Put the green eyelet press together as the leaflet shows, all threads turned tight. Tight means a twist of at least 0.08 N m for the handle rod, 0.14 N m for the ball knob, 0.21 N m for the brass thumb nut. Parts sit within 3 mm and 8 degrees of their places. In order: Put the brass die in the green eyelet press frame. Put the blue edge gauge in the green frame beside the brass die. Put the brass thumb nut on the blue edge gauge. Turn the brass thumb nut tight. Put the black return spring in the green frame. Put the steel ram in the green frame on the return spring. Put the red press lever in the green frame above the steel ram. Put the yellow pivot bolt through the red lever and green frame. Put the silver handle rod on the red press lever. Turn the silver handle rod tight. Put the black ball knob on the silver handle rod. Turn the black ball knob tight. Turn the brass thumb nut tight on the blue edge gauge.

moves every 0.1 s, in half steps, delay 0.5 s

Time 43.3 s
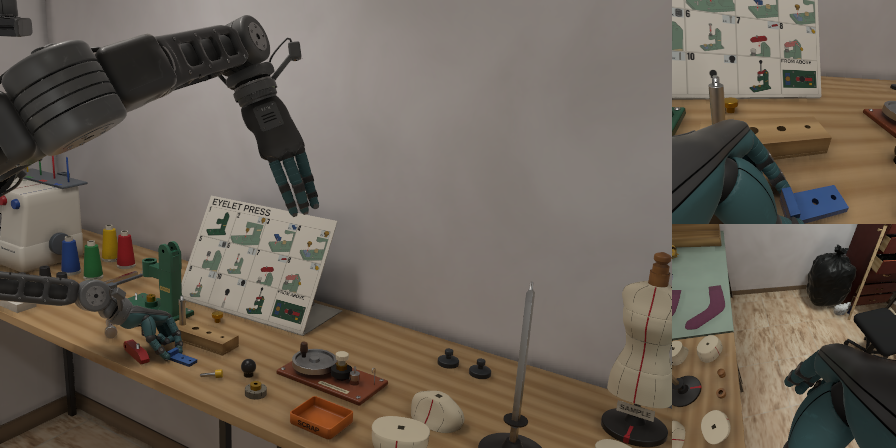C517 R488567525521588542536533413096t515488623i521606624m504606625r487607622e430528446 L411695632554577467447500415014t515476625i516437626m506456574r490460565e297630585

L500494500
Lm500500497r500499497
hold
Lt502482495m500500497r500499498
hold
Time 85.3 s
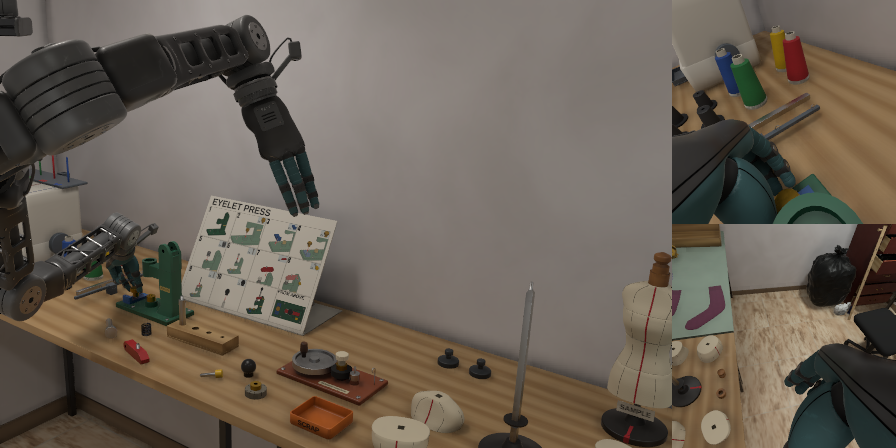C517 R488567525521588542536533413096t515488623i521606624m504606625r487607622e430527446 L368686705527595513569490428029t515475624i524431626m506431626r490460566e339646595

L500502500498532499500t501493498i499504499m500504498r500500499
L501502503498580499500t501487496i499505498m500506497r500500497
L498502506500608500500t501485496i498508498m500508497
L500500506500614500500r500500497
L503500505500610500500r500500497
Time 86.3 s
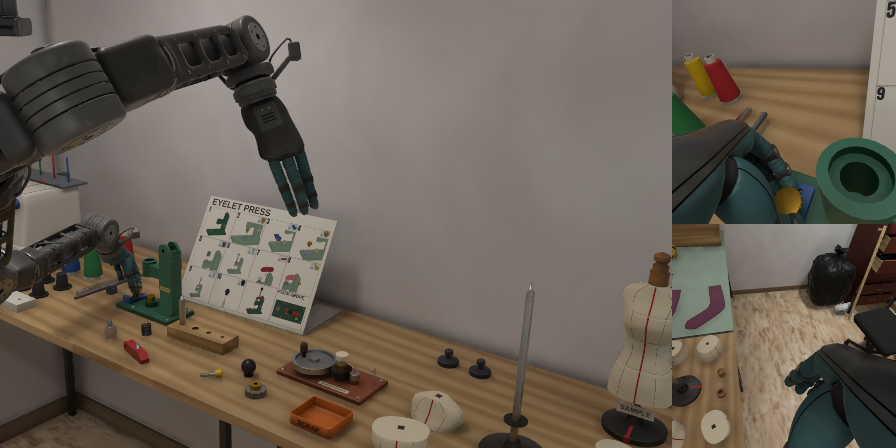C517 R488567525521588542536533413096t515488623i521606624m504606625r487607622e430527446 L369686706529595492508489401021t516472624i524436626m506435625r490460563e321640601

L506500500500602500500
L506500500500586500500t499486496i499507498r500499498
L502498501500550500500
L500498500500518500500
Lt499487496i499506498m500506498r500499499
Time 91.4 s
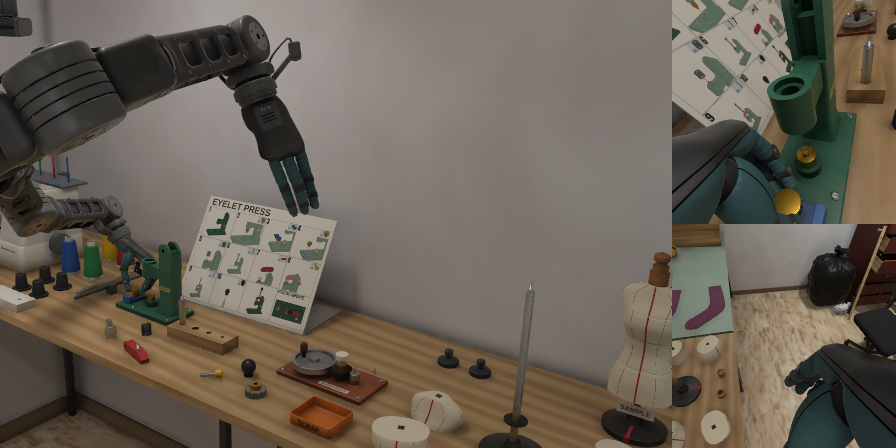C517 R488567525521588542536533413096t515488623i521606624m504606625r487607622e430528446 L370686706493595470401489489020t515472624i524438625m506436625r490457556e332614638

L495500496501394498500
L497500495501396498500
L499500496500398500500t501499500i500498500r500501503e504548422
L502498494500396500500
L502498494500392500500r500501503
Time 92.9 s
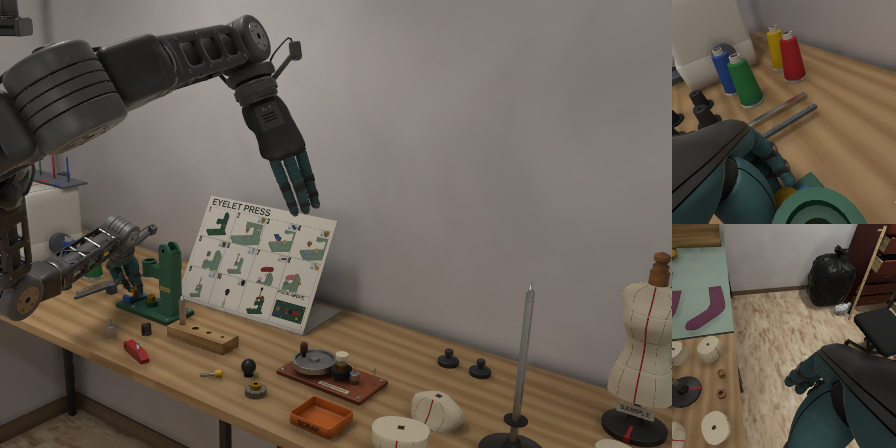C517 R488567525521588542536533413096t515488623i521606624m504606625r487607622e430527446 L369686705528595513568490427029t515475624i524431626m506431625r490460564e338646596

L500500500500502500500m500505500
Lt500495500i500506500m500505500
L501500498500504500500t500497499i500502499m500502499
L502500501498532499500t500491498i499504498m500504498r500500498
L501502504498578499500t501486496i499506498m500506497r500500497
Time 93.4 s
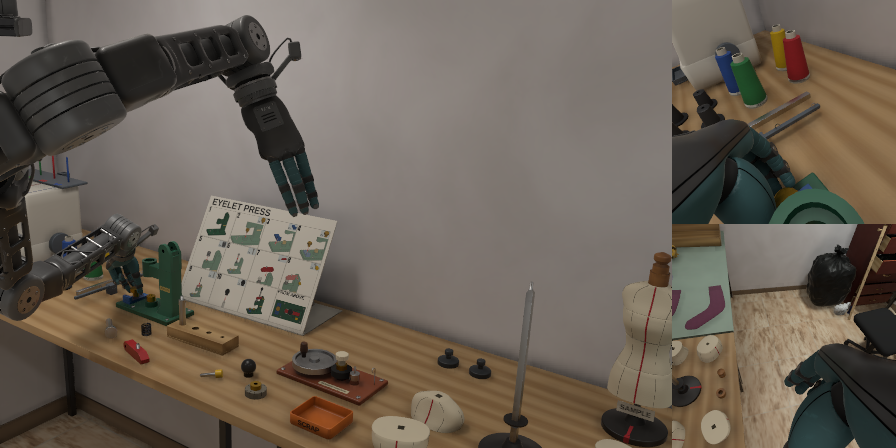C517 R488567525521588542536533413096t515488623i521606624m504606625r487607622e430527446 L369686705527595513569490428027t515475624i523432626m506432625r490460566e338646596

L498502506500608500500i499508498m500508497
L500500506500614500500t501487496i499508498m500508497r500500497
L502500507501610498500r500500497
L503500505501606498500
L503500503499604497500t500486496r500500497
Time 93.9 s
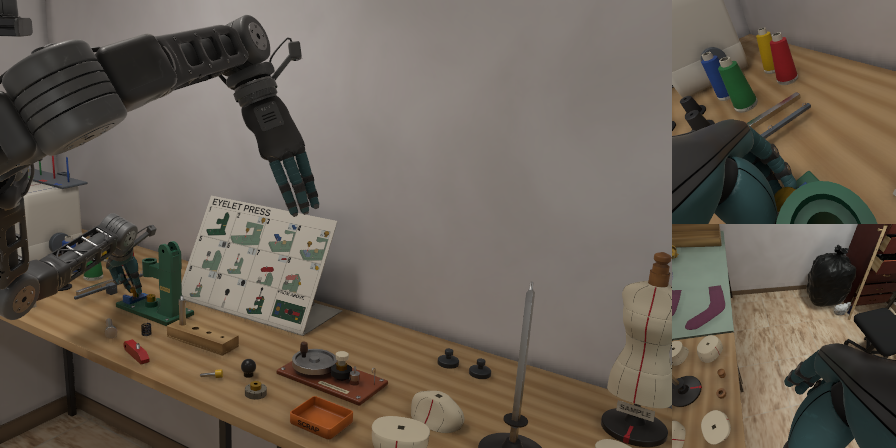C517 R488567525521588542536533413096t515488623i521606624m504606625r487607622e430527446 L369686705529595507556489418022t515471624i524435625m506434626r490460565e336646596

L505500504498602499500
L505500504500602500500
L506500502500600500500r500499497
L508500501500600500500
L506500500500590500500
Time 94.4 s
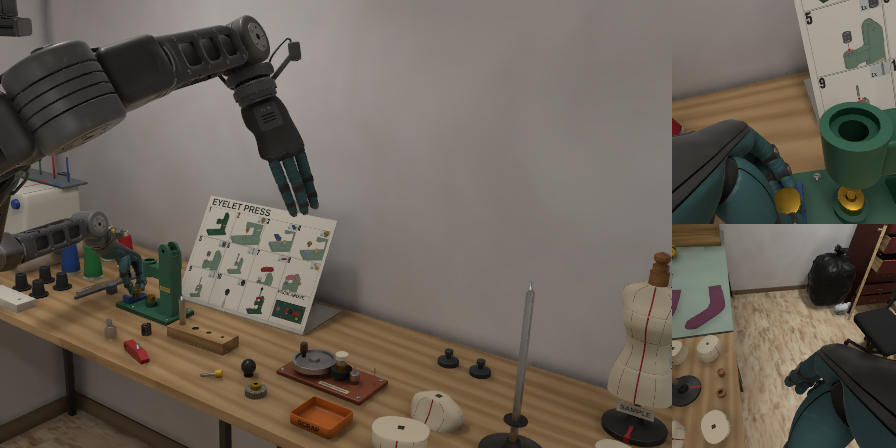C517 R488567525521588542536534413096t515488623i521606624m504606625r487607622e430528446 L369686706522595480462489408020t516472624i524437625m506435625r490459561e314632609

L504498501500554500500m500506498r500499499
L500498500500520500500
hold
hold
L499498502500498500500t500490498i499505499m500505499
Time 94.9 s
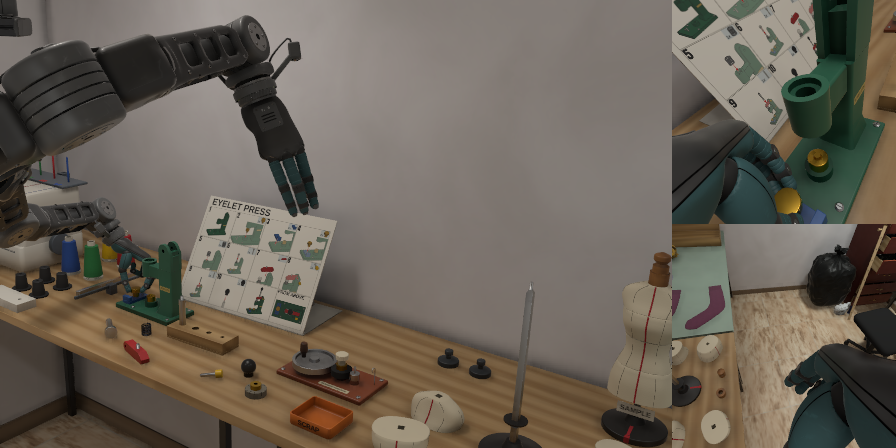C517 R488567525521588542536533413096t515488623i521606624m504606625r487607622e430527446 L370686706498595469404489473020t516472624i524437625m506436625r490459557e324619631

L499498502500490500500t500497500i500501500m500501500
L499500502499458502500t500501500i500499500m500499500
L496502501499424502500t500503500i500497500m500497500
L492502498500404500500e429566408
L493500496501398498500m500498500e451572398
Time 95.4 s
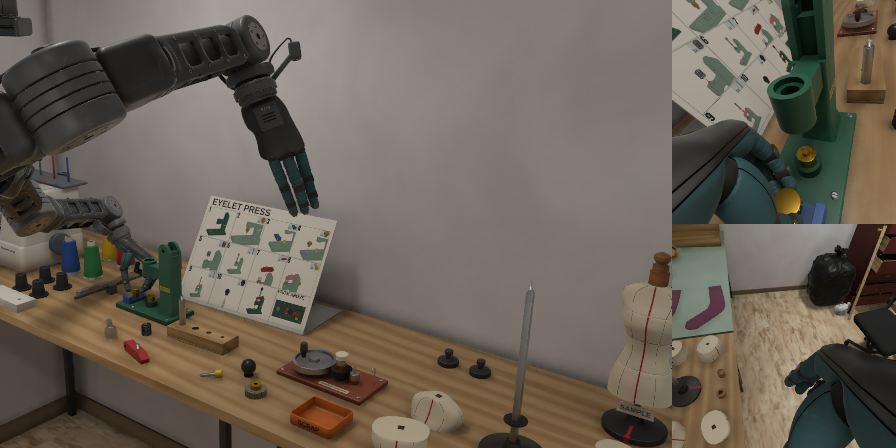C517 R488567525521588542536533413096t515488623i521606624m504606625r487607622e430527446 L370686706493595470401490488021t516472624i524437625m506435625r490458556e332614638

L497500497501396498500e468564402
L497500497500396500500i500498500m500499500r500501504
L497500495500396500500r500501505e505550420
L500498494501396498500r500501505
L502500494501392498500r500501505
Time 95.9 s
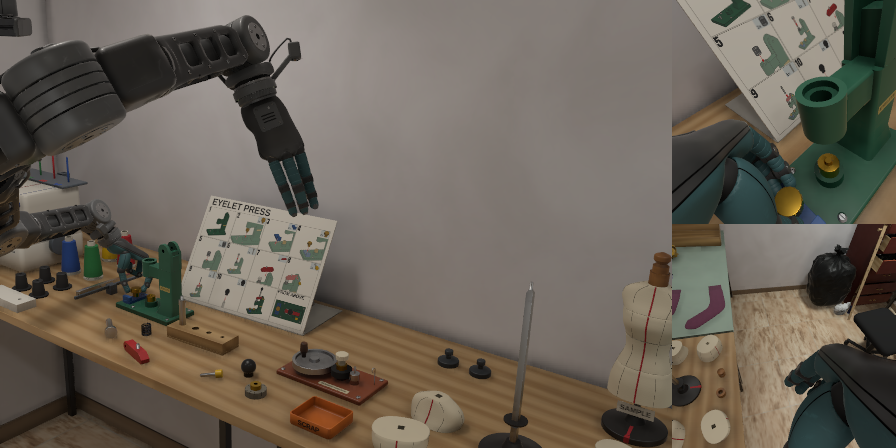C517 R488567525521588542536533413096t515488623i521606624m504606625r487607622e430527446 L369686706509595471422489438027t515475624i524434626m506433625r490458556e320623626

L502500494500386500500r500501505
L504500495499382502500
L506500496499410502500
L505500497499456502500
L498502499499488502500
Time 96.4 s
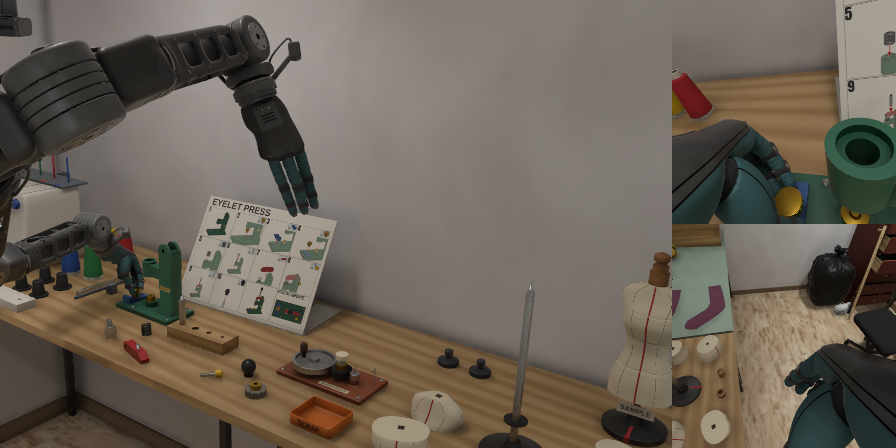C517 R488567525521588542536533413096t515488623i521606624m504606625r487607622e430528446 L369686706530595491504489401028t515475624i524432626m506432625r490459561e318637603

hold
Lt500498500i500502500m500502500
Lt500495500i500506500m500505500
L500502500m500505500
L498502499500502500500t499495500i500506500m500503500
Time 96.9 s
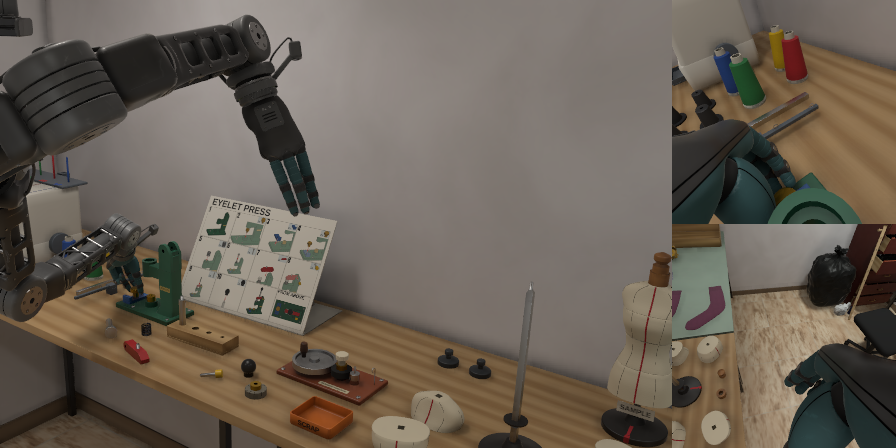C517 R488567525521588542536533413096t515488623i521606624m504606625r487607622e430527446 L369686705527595513569490428029t515475624i524432626m506431625r490460566e340646595

L500502500498504499500t500497499i500502499m500502499
L499502502498532499500t500491497i499504498m500504498r500500498
L499504504500578500500t501486496i499506498m500507497r500500497
L498502506500608500500t501485496i499507498
L500500506500614500500r500500497
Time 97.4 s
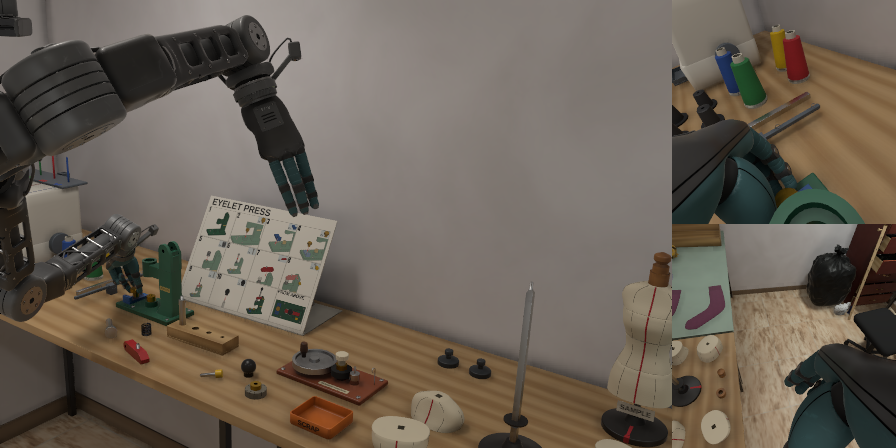C517 R488567525521588542536533413096t515488623i521606624m504606625r487607622e430528446 L369686705527595513568490428023t516473625i524436626m506434626r490460566e340646595

L502500507500610500500t500486496r500500497
L503500505501606498500
L503500505499604497500r500500497
L504500506498604499500
L505500504500606500500
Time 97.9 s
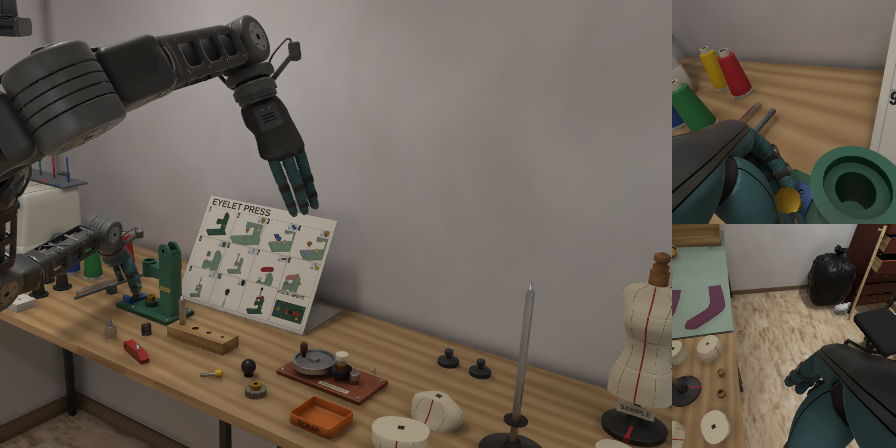C517 R488567525521588542536533413096t515488623i521606624m504606625r487607622e430528446 L369687706530595495518489402021t516472624i524437625m506435625r490460563e327643598

L506500502501604498500t499486496r500499498
L508502501500602500500
L506500500500588500500
L504498501498552499500r500499499
hold
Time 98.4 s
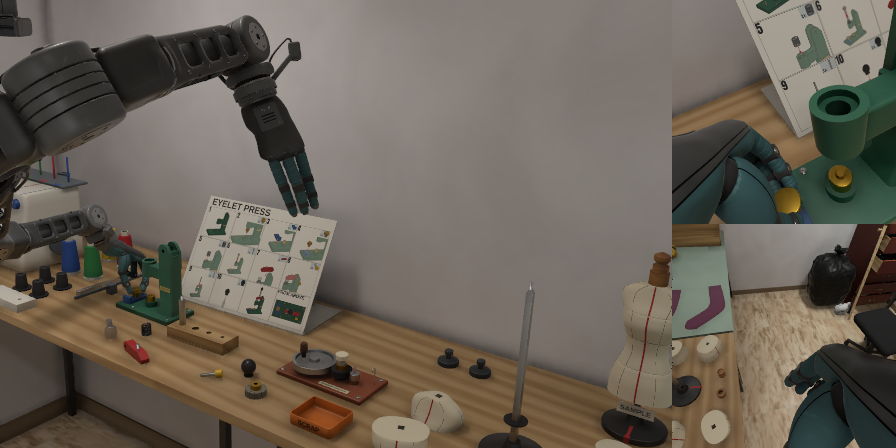C517 R488567525521588542536533413096t515488623i521606624m504606625r487607622e430528446 L369686706513595472431488428020t517472624i524437625m506435625r490460559e315627618

hold
Lm500505498r500499499
Lt499490498i499504499m500503499
L499498502502496501500t500498500i500501500m500501500r499500500
L499498502502484501500t500502500i500498500m500499500r500501501
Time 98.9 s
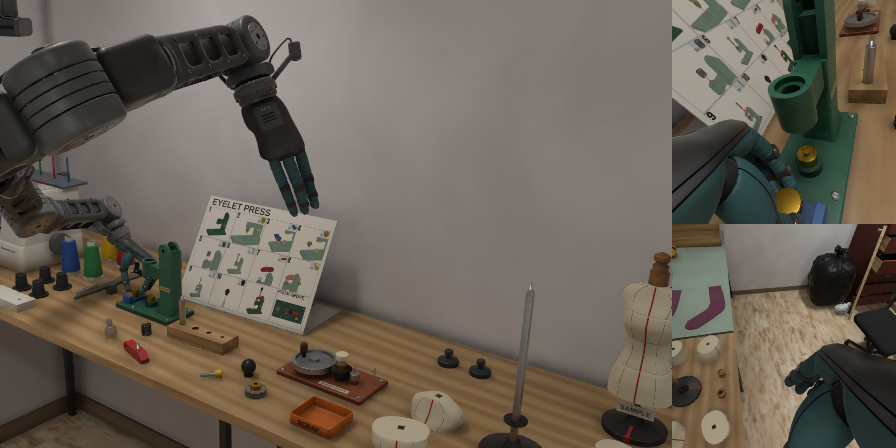C517 R488567525521588542536533413096t515488623i521606624m504606625r487607622e430528446 L370686706494595470401490488020t517472624i524437625m506436625r490458557e332614637

L497500501499450502500t500503500i500497500m500497500
L494500500500416500500
L491502495500400500500e428566403
L494502494501396498500e452566401
L497500497501394498500t500499500i500498500r500500501e471556407
L497500497501396498500r500501503
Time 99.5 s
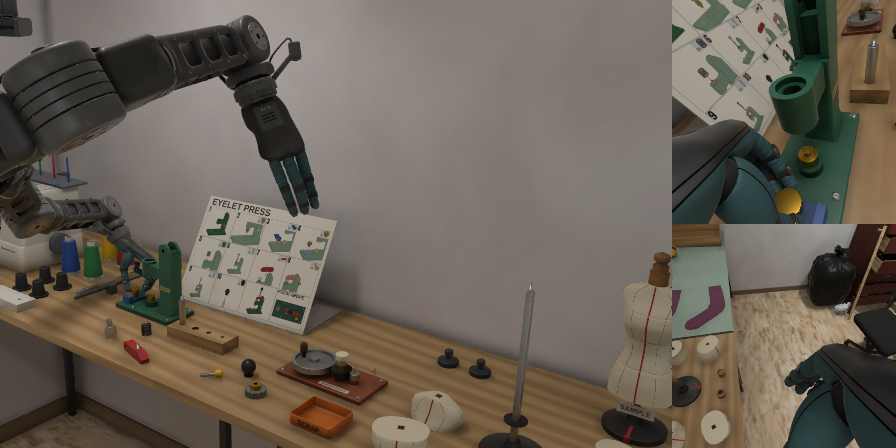C517 R488567525521588542536533413096t515488623i521606624m504606625r487607622e430528446 L370686706495595470402489484023t516474625i525436626m506435625r490458556e330615636

L497500495501398498500t499499500r500501505
L502500494500394500500t499500500i499499500m500499500r500501506e545558430
L502500494500390500500r500501505
L504500495500386500500r500500504
L502500494500386500500
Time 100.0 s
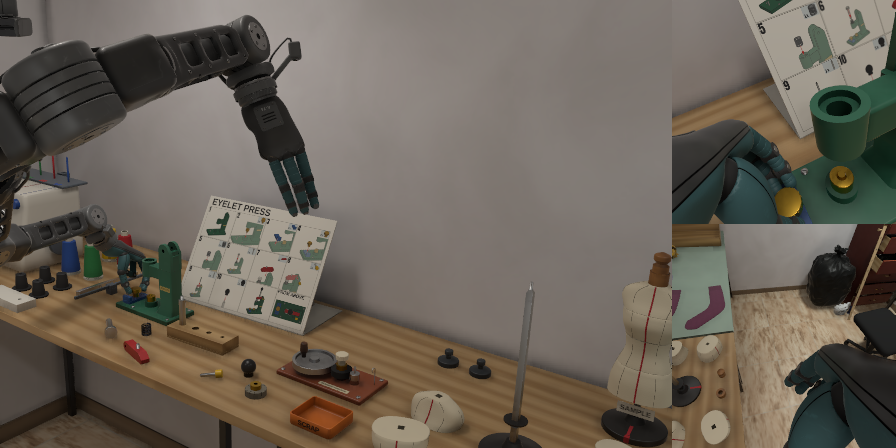C517 R488567525521588542536533413096t515488623i521606624m504606625r487607622e430527446 L369686706518595476447489416028t516476625i524433625m506432625r490458557e316630614

L503500497500422500500
L503502499499468502500
hold
hold
hold
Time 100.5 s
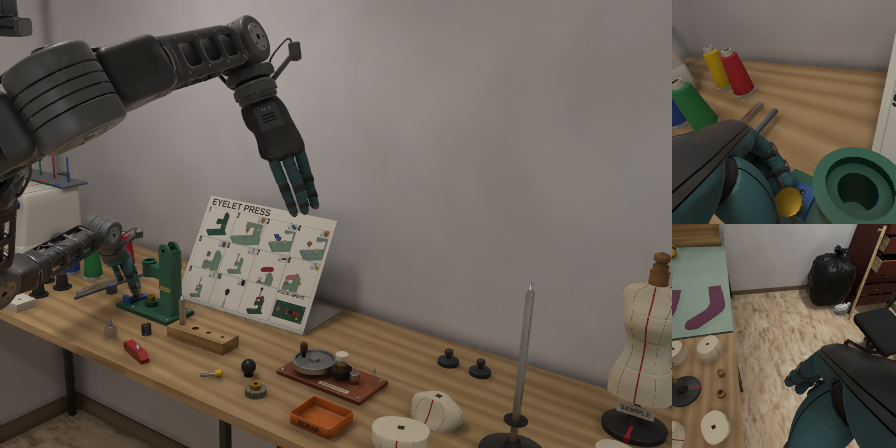C517 R488567525521588542536533413096t515488623i521606624m504606625r487607622e430528446 L369686706530595506549490413028t516475625i523431625m506431625r490460565e335646596

hold
hold
hold
L503500499
hold
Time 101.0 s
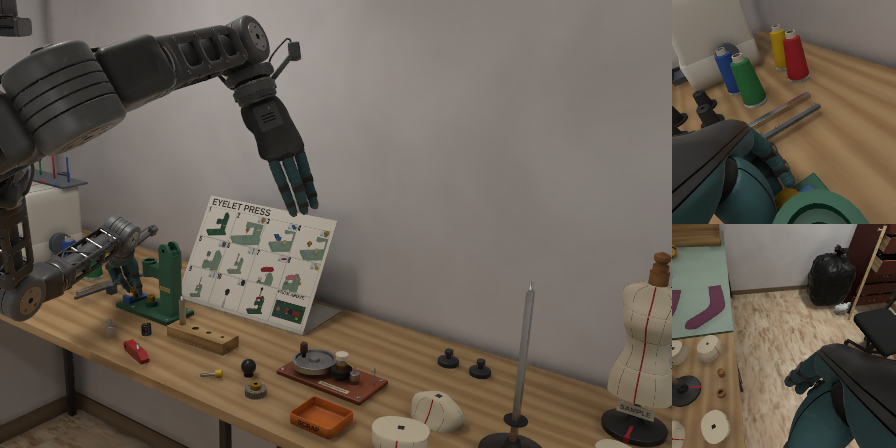C517 R488567525521588542536533413096t515488623i521606624m504606625r487607622e430528446 L369687706527595513568490428029t515475625i523431625m506431625r490459566e339646595

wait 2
L498500499t500494500i500505500m500505500
hold
Li500505500m500505500
L499500502500508500500t500498499i500501499m500501499
L499502504500550500500t500492498i500503499m500503499r500500499e443488507
L498502506500594500500t501487496i499506498m500505498r500500497
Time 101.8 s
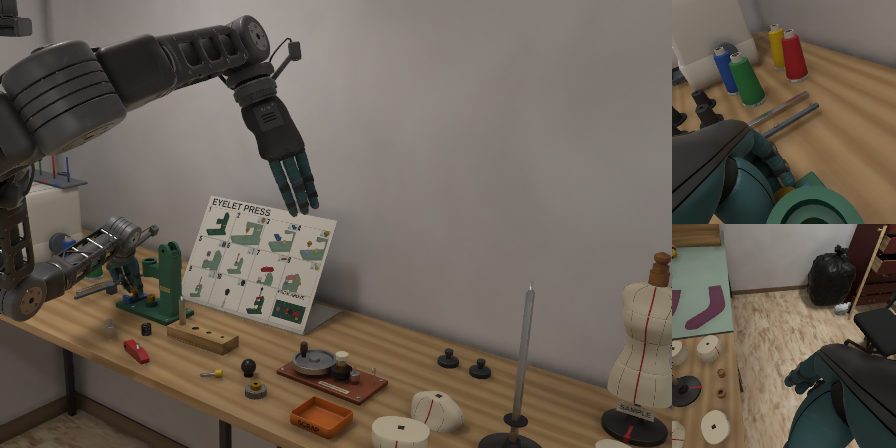C517 R488567525521588542536533413096t515488623i521606624m504606625r487607622e430528446 L369687705527595513568490427029t515475625i523431625m506431625r490459566e340646595

L498500506500614500500t501485495i499507498m500508497
L500500506500614500500t500485496r500500497
L502500507499610497500r500500497
L504500506499604497500
L504500506501602498500m500506498r500500497e498448579
